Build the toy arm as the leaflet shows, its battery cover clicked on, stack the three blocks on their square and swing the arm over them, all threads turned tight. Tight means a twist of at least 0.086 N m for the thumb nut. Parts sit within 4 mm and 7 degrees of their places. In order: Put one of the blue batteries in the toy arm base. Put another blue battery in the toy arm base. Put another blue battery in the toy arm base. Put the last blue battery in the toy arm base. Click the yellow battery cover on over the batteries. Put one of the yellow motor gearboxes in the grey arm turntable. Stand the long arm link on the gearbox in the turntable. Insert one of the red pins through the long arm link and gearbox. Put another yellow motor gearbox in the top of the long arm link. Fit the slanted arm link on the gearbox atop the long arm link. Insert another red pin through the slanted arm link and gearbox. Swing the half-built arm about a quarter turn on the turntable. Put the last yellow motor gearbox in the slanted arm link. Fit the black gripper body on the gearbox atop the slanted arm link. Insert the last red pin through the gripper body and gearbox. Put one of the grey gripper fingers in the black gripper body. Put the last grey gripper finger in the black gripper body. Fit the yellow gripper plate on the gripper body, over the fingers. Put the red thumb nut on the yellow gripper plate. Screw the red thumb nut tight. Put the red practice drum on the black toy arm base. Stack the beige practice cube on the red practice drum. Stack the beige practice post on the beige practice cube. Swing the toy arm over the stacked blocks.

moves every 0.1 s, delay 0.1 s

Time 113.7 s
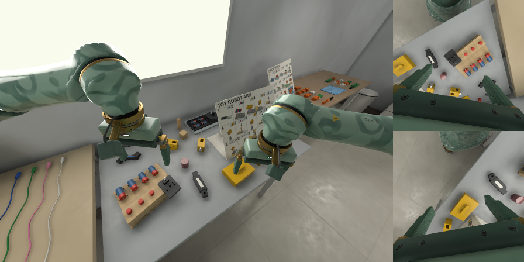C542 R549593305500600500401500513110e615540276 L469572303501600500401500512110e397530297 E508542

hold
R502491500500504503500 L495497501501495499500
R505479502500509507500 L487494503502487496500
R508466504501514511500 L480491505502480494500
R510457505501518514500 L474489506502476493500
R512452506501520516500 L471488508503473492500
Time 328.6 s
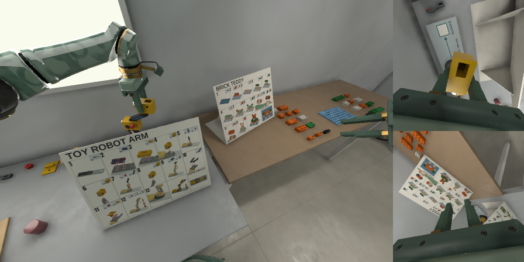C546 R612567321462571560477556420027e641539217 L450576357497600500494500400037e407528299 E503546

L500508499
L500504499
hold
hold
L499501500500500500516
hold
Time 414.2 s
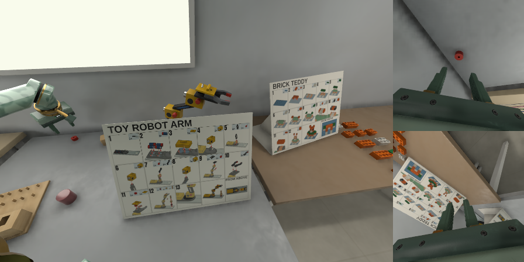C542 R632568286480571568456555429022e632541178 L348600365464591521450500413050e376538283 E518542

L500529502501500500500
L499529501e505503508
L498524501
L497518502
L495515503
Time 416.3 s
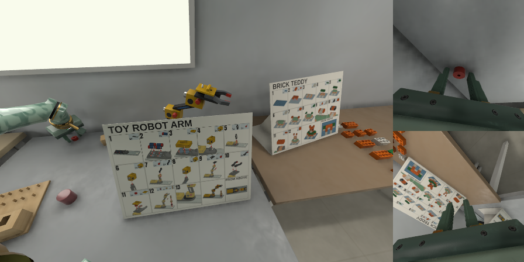C542 R632568286480571568456555429022e632541178 L346618368464591522450501413040e381542290 E518542

L500500499500500500497
L500500500500500500497
L500499500500500500497
L500499500500500500497
L500500499500500500497
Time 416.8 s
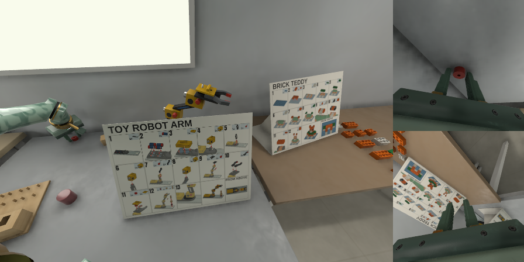C542 R632568286480571568456555429022e632541178 L346618368464591522450501413032e381542290 E518542

L500500500500500500497
L500499500500500500497
L500499500500500500497
L500500499500500500497
hold
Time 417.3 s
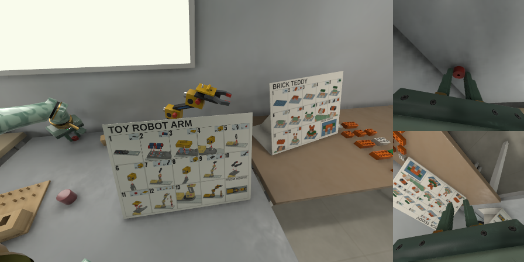C542 R632568286480571568456555429022e632541178 L346618368464591522450501413025e381542290 E518542

L500498499500500500497
L502488499
L506478499501500499500
L519475495502498493500
L534476492502497486500
L545476491502496482500
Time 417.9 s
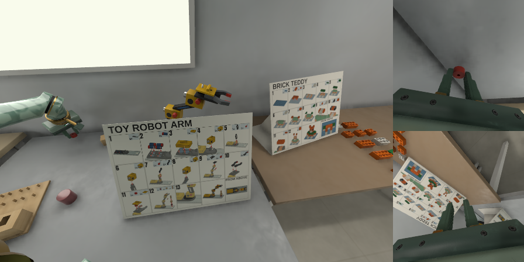C542 R632568286480571568456555429022e632541178 L350610367468592523451504413025e378540286 E518542

L550476490503495481500
L551476489503495481500
L551475489503495480500
L553474489503495479500
L552474489502495480500
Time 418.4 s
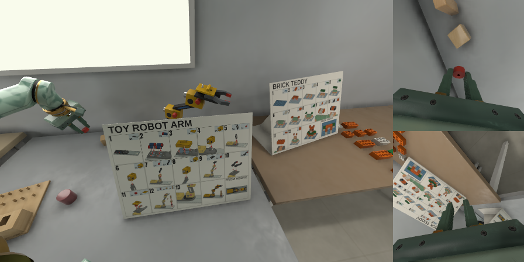C542 R632568286480571568456555429022e632541178 L377597362498596527464525410025e372539275 E518542

L552474490502496480500
L552474490503496480500e497505489
Re500497500 L551474489503495480500e497506489
L552473490503495479500e497505490
L551471490503496479500e498504492
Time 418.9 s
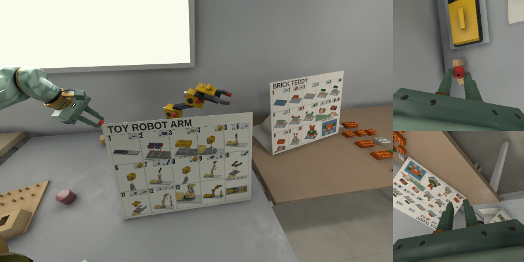C542 R632568285480571568456555429022e632540177 L405582356530589534484540410025e369541268 E518542

L549469490502495479500e499505494
L543466492500493481500
L538463494497490483500
L529464496491485487500
L521465497484481491500
